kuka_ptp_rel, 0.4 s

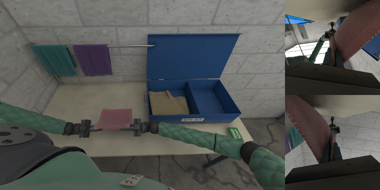R joints 46 20 -99 97 -16 29 36, 419 275 124, -37 93 0, -87 -35 -36, 10. L joints 36 83 -105 108 26 59 -12, 367 411 124, 37 -93 0, 87 35 36, 10. Torso joints 923. Base. Head 20 49. Camera 134 34 859, 61 22 -76, 34 -94 0

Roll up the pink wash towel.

R: PTP_REL {A1 -2.87, A2 0.27, A3 3.35, A4 -0.22, A5 -6.32, A6 1.61, A7 -12.07}
R: GRIP(7.3)
L: PTP_REL {A1 -1.83, A2 -0.07, A3 1.75, A4 -0.07, A5 -0.24, A6 0.01, A7 -16.84}
L: GRIP(8.2)
